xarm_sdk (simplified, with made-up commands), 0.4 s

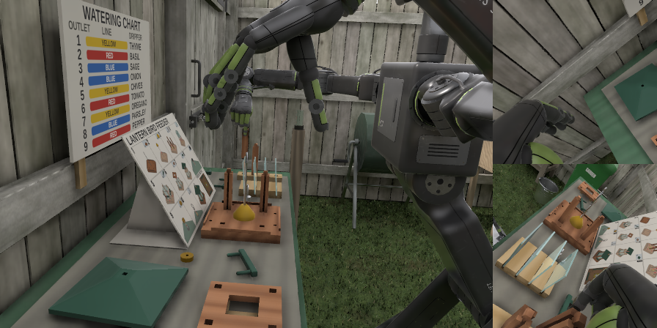R 486 -433 1016, 0 0 -100, 1 100 0, 8, tips 15 30 124, 16 61 125, 7 45 62, -10 43 56, -22 42 51. L 389 543 1210, 0 0 -100, -100 0 0, 96, tips 15 12 123, 21 -106 124, 4 -106 125, -13 -107 122, -28 -104 102. Base. Camera 382 971 1271, 7 -96 -26, -100 -8 4
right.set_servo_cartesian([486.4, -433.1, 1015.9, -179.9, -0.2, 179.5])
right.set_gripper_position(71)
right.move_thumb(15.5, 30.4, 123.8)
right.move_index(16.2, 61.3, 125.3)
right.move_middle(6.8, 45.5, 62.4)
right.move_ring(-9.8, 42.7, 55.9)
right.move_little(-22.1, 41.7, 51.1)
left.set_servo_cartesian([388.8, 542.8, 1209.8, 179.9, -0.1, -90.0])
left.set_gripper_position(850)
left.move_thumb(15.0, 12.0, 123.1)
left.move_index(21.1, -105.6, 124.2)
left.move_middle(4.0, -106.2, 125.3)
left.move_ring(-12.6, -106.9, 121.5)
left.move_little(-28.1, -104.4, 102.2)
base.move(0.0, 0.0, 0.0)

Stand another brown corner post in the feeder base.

right.set_servo_cartesian([487.8, -400.1, 1100.4, -180.3, -0.5, 179.4])
right.set_gripper_position(0)
right.move_thumb(17.3, 47.6, 118.1)
right.move_index(18.4, 43.6, 118.9)
right.move_middle(6.8, 44.7, 63.2)
right.move_ring(-9.9, 42.9, 55.6)
right.move_little(-21.4, 40.9, 51.9)
base.move(-0.1, -0.2, 0.0)
